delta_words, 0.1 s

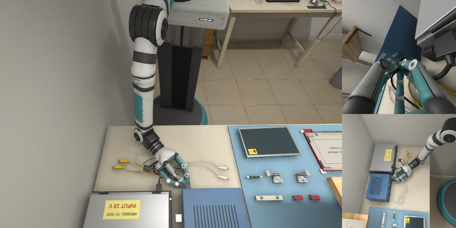R 52 671 151, 65 14 -75, 22 90 36, 8, tips 0 -11 146, 9 -3 145, 7 10 146, -5 12 147, -11 -6 147. Base. Camera 1525, 0 82 57, 100 0 0

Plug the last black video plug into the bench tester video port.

R right 1 down 3 near 1 cw 3 tipleft 1 open 15t500525481i469510472m479472470r519468469l535514468 B500500500
